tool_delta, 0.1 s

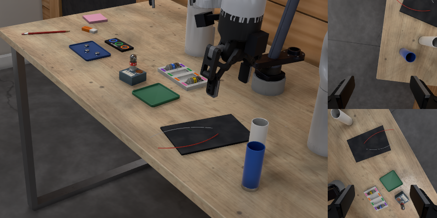R 37 397 1243, 9 99 -9, -99 9 -6, 85. L 140 439 893, -5 100 6, 72 0 69, 85. Camera 731, 2 49 87, 100 -4 0

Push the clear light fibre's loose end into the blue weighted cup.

L549507522493500516496
